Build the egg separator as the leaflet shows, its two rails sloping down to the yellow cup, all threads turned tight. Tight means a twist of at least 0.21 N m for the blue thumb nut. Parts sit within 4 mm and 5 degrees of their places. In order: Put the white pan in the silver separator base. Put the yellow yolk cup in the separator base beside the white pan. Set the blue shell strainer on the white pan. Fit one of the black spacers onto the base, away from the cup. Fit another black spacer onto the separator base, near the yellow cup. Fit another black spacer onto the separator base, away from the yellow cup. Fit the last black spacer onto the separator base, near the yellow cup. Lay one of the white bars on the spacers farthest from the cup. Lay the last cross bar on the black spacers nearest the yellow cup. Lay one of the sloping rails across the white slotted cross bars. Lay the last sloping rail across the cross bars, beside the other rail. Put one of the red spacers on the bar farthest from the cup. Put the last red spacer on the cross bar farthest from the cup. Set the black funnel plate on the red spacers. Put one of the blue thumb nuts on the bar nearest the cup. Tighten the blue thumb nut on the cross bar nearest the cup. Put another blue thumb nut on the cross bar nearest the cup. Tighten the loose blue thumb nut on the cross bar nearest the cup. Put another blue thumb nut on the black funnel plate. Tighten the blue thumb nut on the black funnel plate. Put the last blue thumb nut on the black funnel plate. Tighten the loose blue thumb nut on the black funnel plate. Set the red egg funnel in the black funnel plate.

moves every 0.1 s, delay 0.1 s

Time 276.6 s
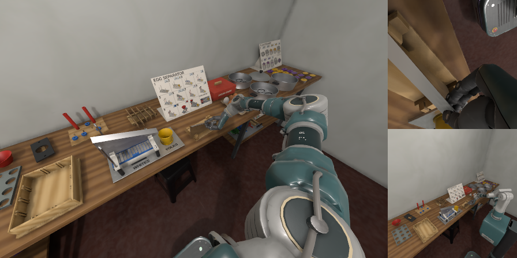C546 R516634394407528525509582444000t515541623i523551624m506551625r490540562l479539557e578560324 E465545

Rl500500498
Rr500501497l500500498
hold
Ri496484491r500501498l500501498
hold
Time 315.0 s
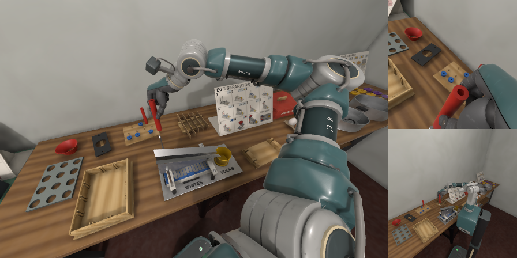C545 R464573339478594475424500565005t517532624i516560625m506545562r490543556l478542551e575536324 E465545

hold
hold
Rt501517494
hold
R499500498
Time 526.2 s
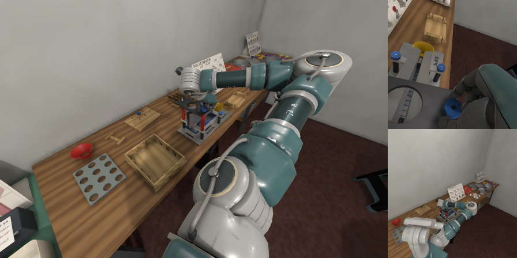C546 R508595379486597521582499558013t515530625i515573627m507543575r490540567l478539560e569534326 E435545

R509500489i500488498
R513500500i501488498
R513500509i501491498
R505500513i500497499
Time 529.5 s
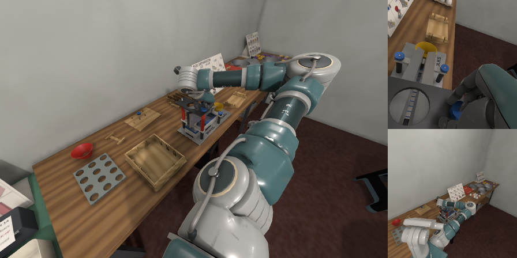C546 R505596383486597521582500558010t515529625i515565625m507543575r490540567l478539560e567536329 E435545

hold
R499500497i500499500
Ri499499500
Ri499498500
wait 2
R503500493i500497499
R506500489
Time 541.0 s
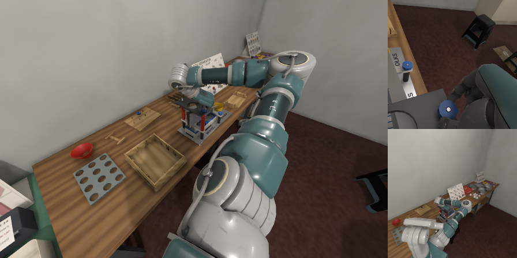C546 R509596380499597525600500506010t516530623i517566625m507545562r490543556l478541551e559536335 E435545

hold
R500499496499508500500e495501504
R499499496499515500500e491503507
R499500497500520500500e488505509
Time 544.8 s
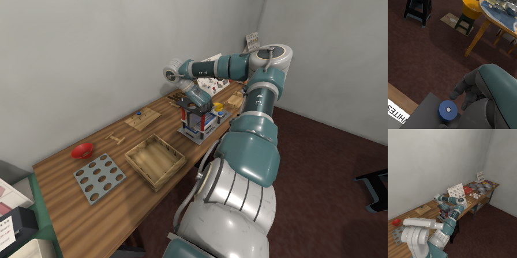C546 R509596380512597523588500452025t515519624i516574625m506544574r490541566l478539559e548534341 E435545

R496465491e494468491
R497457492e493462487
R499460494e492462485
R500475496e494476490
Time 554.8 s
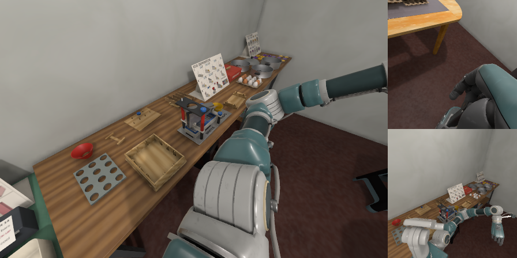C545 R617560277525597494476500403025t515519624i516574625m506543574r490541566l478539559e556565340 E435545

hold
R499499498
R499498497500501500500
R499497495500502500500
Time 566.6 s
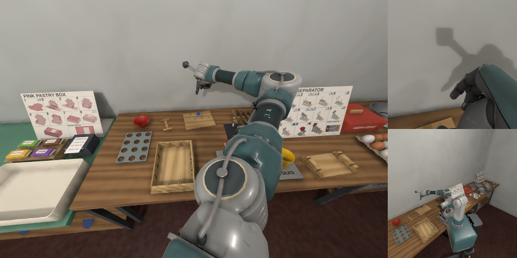C546 R505603435476594524547489588027t515517624i515576625m506544574r490541566l478539559e560549337 E435545

R500549507495500499500
R501549507495500500500
R501546506496500500500
R501539505497500500500
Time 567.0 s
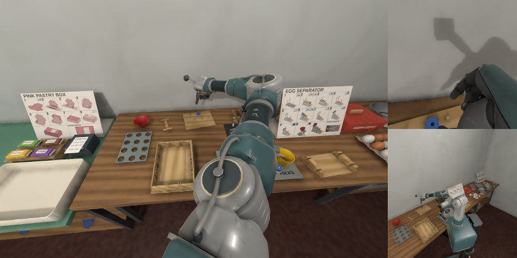C546 R505624438476596517547496588027t515517624i515576625m506544574r490541566l478539559e553553342 E435545

R500531504497500499500
R500525503
R500520502498500500500
R501512500
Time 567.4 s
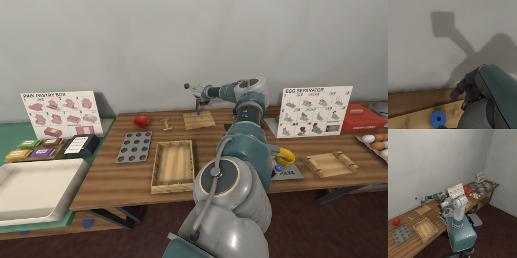C546 R505637440477596513547499588028t515517624i515576625m506544574r490541566l478539559e546557345 E435545

hold
R500499498
hold
hold
R499509499
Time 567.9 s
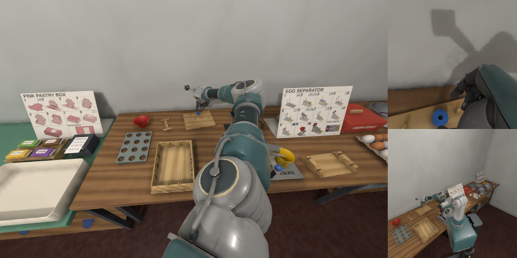C546 R505639441477597512547500588028t515517624i515576625m506544574r490541566l478539559e544559346 E435545

R499519499
R499522499
R500517499
R501513498
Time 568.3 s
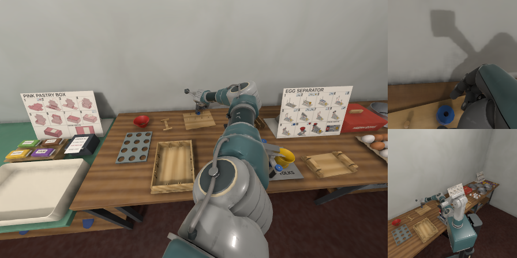C546 R505646441477597512547500588028t515517624i515576625m506544574r490541566l478539559e541561347 E435545

R500512497
R500507498
hold
hold
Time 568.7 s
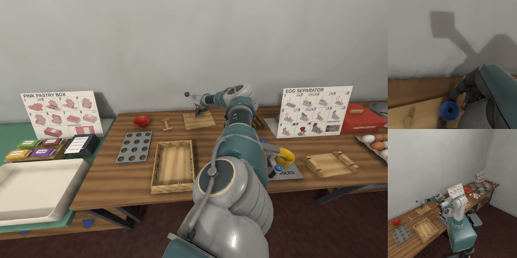C546 R505651441477597512547500588028t515517624i515576625m506544574r490541566l478539559e539564347 E435545

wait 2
Rt500504500i500497500
Rt500509500i500492500
Rt500513500i500488500
Rt500512500i500488500
Rt500503500i500495500
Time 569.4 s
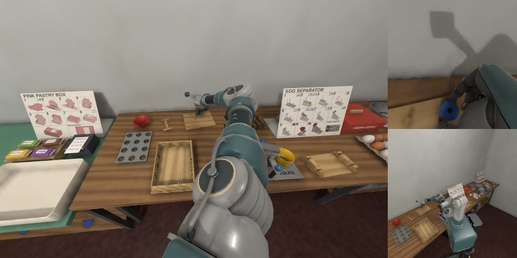C546 R505651441477597512547500588016t515525625i515569626m506543574r490541566l478539559e538564347 E435545

Rt501503498i501495498m500500499r500500499l500500499
Rt501508497i502491497m500500497r500500497l501500497
Rt501513496i502489496
Rm500500497r500500497l501501497
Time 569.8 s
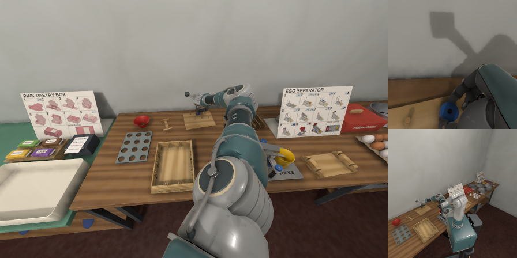C546 R505651441477597512547500588014t515526624i515567625m506544573r490541565l479539558e538564347 E435545

Rt501513497i501488497m500500497r500500497
Rt501508498i501492498m500500497l500500498
Rt501506499i500495499m500500497r500500497l500500498
Rm500500497l500500498
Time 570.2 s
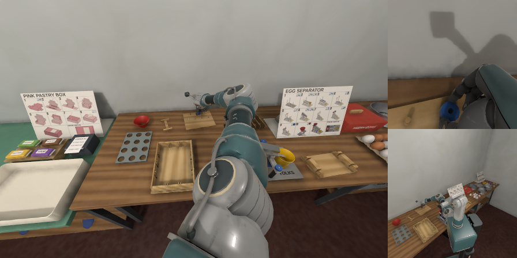C546 R505651441477597512547500588013t515527624i515567625m506544569r490541561l479540555e538564347 E435545

Rm500500497r500501498l500501498
R500493498m500501498
R500483498
R498469495
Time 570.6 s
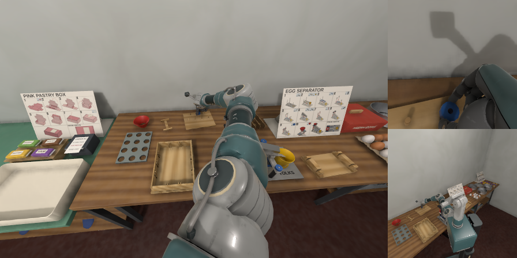C546 R505650441477597512547500588013t515527624i515567625m506544565r490541559l479540553e539564347 E435545

R495457489
R491450484501499501500
R487449480t500508498i501493498r499501499
R485451478500499502500t500509498i501491498m500500499l500501499e520488491
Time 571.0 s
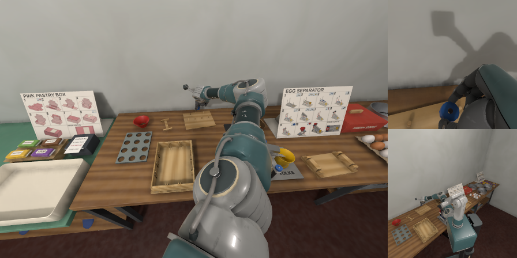C546 R503635438477596513547499588014t515527624i515567625m506545565r490541558l479541552e546557345 E435545

R484451477500499502500t501511498i502490498r500501498e518493492
R484451477500498502500t501512497i502488497
R484451477500498502500t501513497i502487497m500500499
R484451477500498502500t501513496i501486496
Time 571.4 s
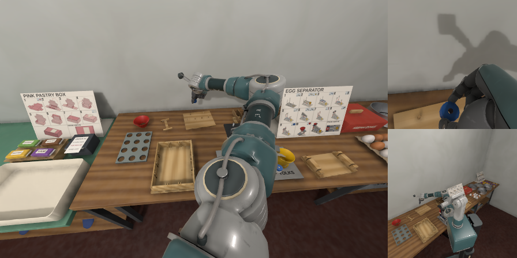C546 R496615430474596514545499589013t515528624i516567625m506545564r490542557l478542552e555552341 E435545

R484451477501498502500t501514496
R483451477i502486496l500500499
R483452476500498502500
R480456473500498502500
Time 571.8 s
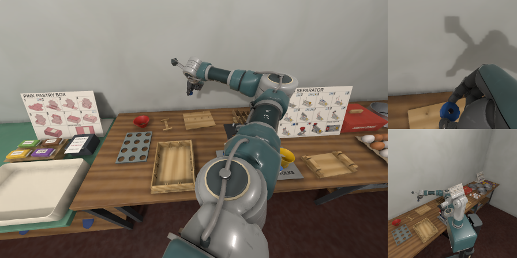C546 R490595421472595515543499590012t515528624i515566625m506545563r490543556l478542551e558550339 E435545

R476462467501498503500
R471472462502498503500e496504503
R468483458502497503500e496505503
R467492456501497503500
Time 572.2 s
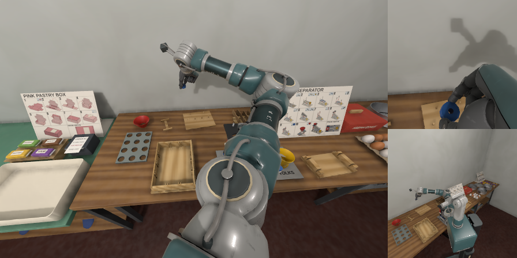C546 R481579409468594516541499591012t515528624i515566625m506545563r490543556l478542551e558551339 E435545

R466498454501497503500
R466500454502497503500
R466500454502496503500t501511497i501488497
R466500454501496503500t501513497i502487497
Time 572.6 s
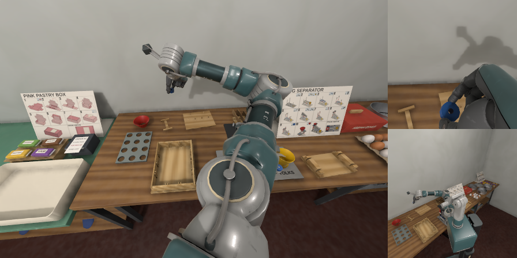C546 R467577391464592517538498593012t515528624i515566625m506545563r490543556l478542551e554552341 E435545

R466500454501497503500i502486496
R466500454502497503500t501509498i502490498
R466500454502497503500t501508498i501492498
R474500464501497503500t501507499i501493499l501500501
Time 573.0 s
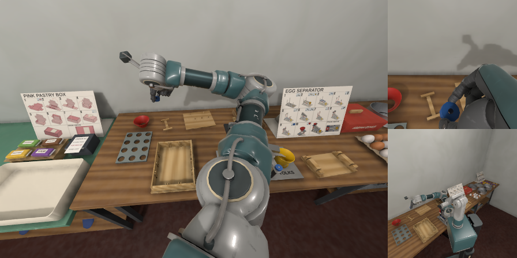C546 R454578373459590517534497594013t515528624i515566625m506545563r490543556l478542551e545554346 E435545

R487500480t501506499i501494499m500500501r500500501
R498499494t501508498i501492498
R502499499500500500500t501506498i501493498l500500501
Rm500500501
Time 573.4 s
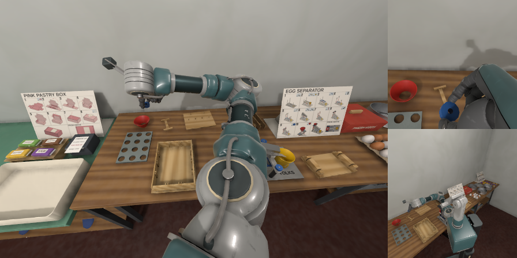C546 R447578364456588517531497595013t515527624i515567626m506545564r490543557l479542551e538556348 E435545

Ri500494499
B501500495
B501500487
B502499476
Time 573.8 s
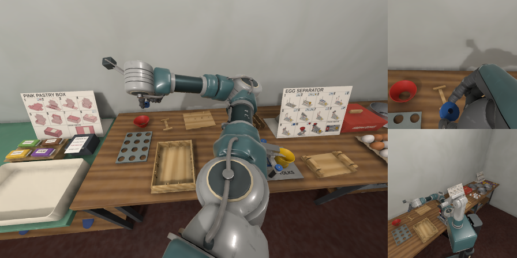C546 R447578364456588517531497595013t515527624i515567626m506544564r490543557l478542552e538556348 E435545

B502498466
B503498457
B503497449
B504497441
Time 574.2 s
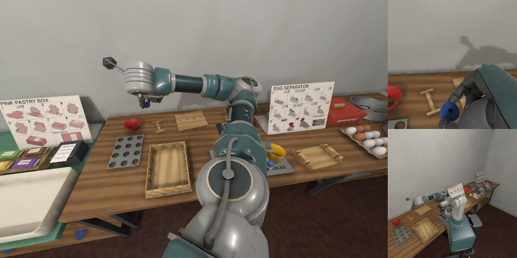C546 R447578364456588517531497595013t515527624i515567626m506544564r490543557l478542552e538556348 E435545

B504496433
B504496427
B504496422
B505496418
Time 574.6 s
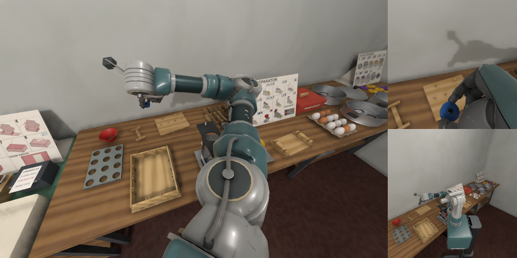C546 R447578364457588517531497595013t515527624i515567626m506544564r490543557l478542552e539556348 E435545

Rt499506499i501493498m500500501r500500501 B505496414
B506495413
B505495412
B506495413
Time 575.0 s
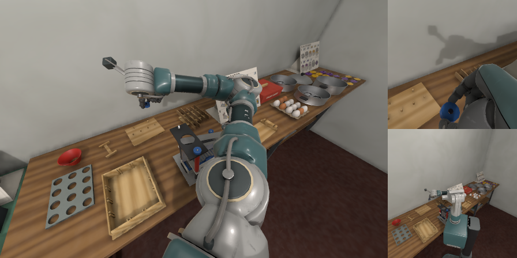C546 R447578364456588517531497595013t514527624i515567625m506544565r490543558l478542552e538556348 E435545

B505496414
B505496417
B504496421
B505496427
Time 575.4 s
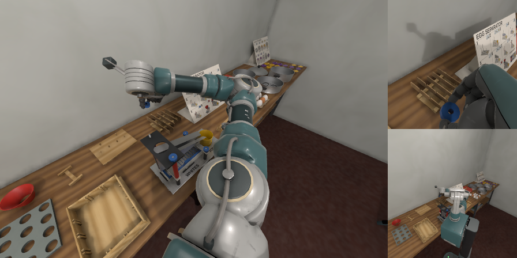C546 R447578364456588517531497595013t514527624i515567625m506544565r490543558l478542552e538556348 E435545

Rt502507499 B504497433
B504497439
B503497447
B503498456
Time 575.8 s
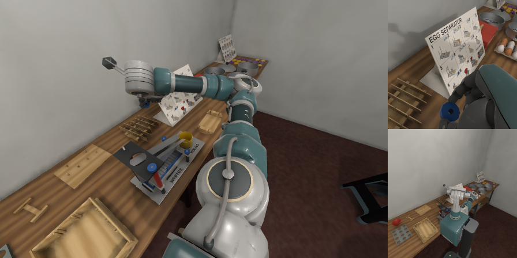C546 R447578364456588517531497595013t515527624i515567625m506544565r490543558l478542552e538556348 E435545

B502498465
B502499475
B501499485
hold
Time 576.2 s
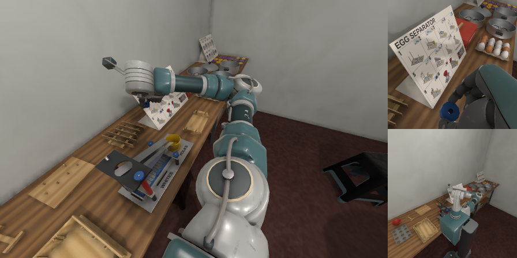C546 R447578364456588517531497595013t515527624i515567625m506544565r490543558l478542552e538556348 E435545

hold
hold
hold
hold
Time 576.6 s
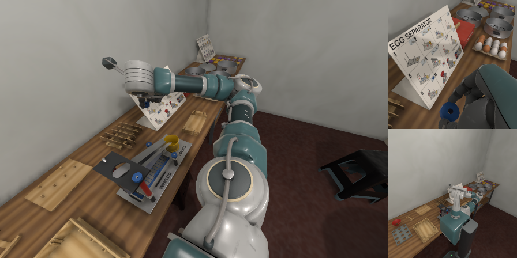C546 R447578364456588517531497595013t515527624i515567625m506544565r490543558l478542552e538556348 E435545

R489499481497498499500
R477499464494496499500
R468499454492494499500t500507498
R468499454491494498500t500506499r499500499
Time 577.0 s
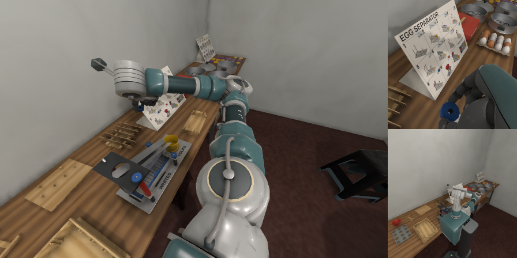C546 R441578355457589511528502596013t515527624i515567625m506544565r490543558l478542552e531558350 E435545

R470499454491494498500e456503505
R471499455492494499500e459493502
R472498455492495498500t500507498e461484501
R474498454493496497500t500509498i501491498m500500499
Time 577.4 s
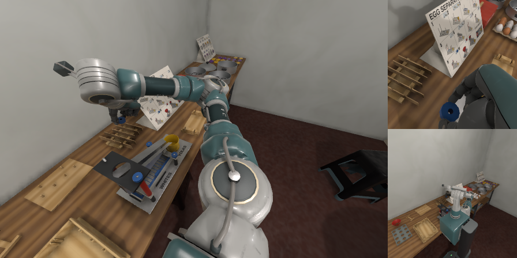C546 R429578337458591497520513597013t515527624i515567625m506544565r489542558l478541552e513559352 E435545

R481499455499499494500t501510498i502490498r500500499l500500499
R489500457504503492500t501512497i502488497m500501498e463446489
R497499462508506491500t501513496i502487496r500501499e466432482
R501502466510507490500t501514496i501486496r500501499e466439477
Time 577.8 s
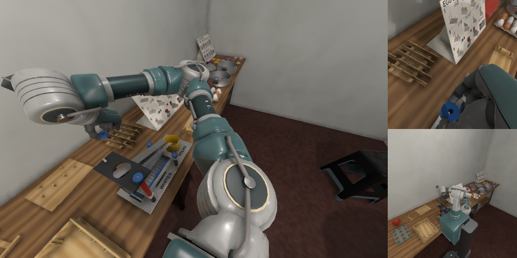C546 R423578320467594497522511597013t515528624i515566625m506545564r490542557l478541551e496546350 E435545

R502507476508506491500e472457479
R502511486505504494500i502487496e483474485
R502513495t501513497i502487497e493489493
R501513498t501508498i501492498e498495497
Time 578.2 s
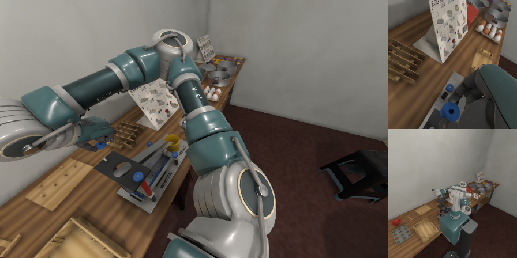C545 R424582313477597508530499595013t514528624i515566625m506545563r490543556l478542551e484527342 E435545

R500511498t501506499i501494499e499497498
R500511497m500499501r500499501l501500501e499497498
R500507498
Rm500499502
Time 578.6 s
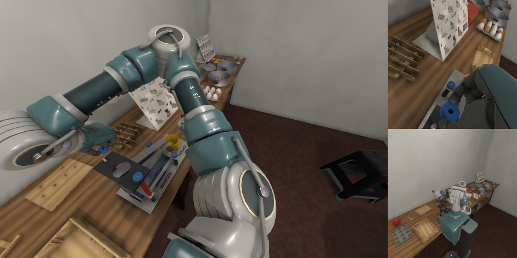C545 R424587312477597508530499596013t515527624i515567625m506545563r490543557l478541552e483525340 E435545

R501500499
hold
hold
R499502496e498497498
R497505494e494495495
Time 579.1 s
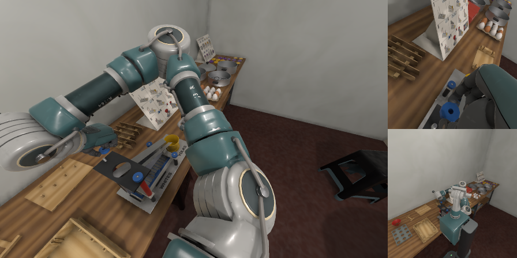C545 R424587312477597508530499596013t515527624i515567625m506544565r490542557l478541552e483525341 E435545

R495506494e493494494
R496505494e494494494
R497505495e495494495
R497504495e495494495
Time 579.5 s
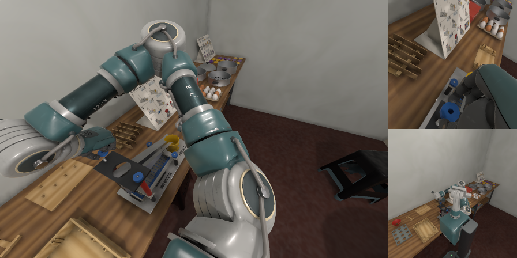C545 R422589311477597508530499596013t515527624i515567625m506544565r490542557l478541552e481522338 E435545

R497504496e496494495
R497504496e496494494
hold
hold
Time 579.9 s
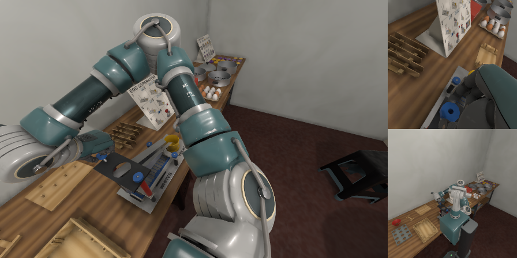C545 R421592310477597508530499596013t515527624i515567625m506544565r490542557l478541552e478519336 E435545

hold
hold
R501500498501499500500
R501500498501499499500
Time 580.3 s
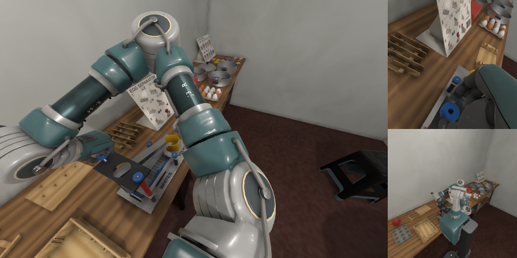C545 R421592310477597508530499596013t515527624i515567625m506544565r490542557l478541552e478519336 E435545

R501501498500500498500
R500502499
R500503499
hold
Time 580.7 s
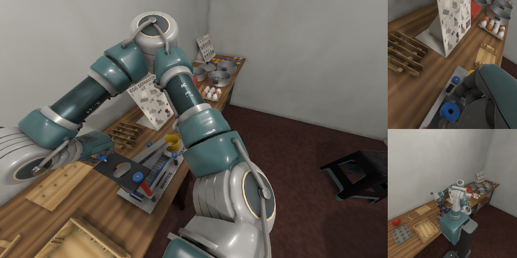C545 R421592309479597508529499596013t515527624i515567625m506544565r490542557l478541552e478519335 E435545

R501502498
R501503498
R501504498
R501504499
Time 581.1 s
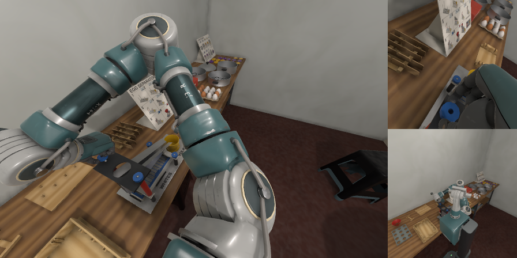C545 R421593309479597508529499596013t515527624i515567625m506544565r490542557l478541552e477520336 E435545

R501504499
R500504499
R500504498
R501503499
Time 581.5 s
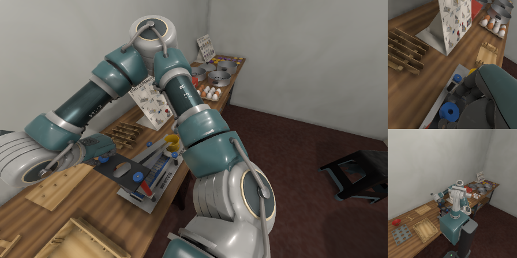C545 R421595310479597508529499596013t515527624i515566625m506544565r490542557l478541552e477521336 E435545

R501502499t501507498
R501499499t501510498i501491498m500501499
Ri501492498r500501499
Rm500501498l500500499
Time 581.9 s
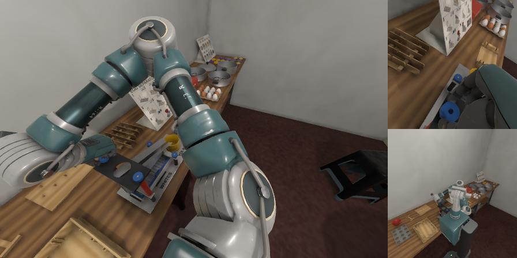C545 R421596310479597508529499596013t516527624i515566625m506544565r490542557l478541552e477521336 E435545

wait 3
Rt500505499i500496499
Rt500501500i500499500
Rt500499500i500501500
Rt500499500i500502500
Rt500498500i500502500
Rt500498500i500503500
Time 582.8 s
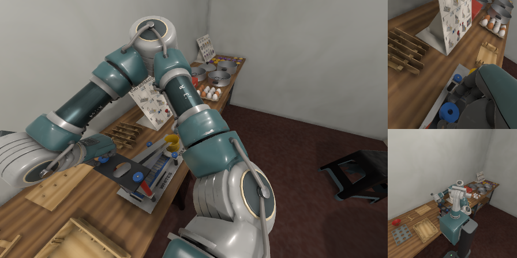C545 R421596310479597508529499596016t516525625i515568625m506545563r490543557l478541551e477521336 E435545

R500500498t500498500i500502500
hold
Rm500499504r500498503l500499503
Rm500499506r500499503
R500499498m500500506r500497504l501498504
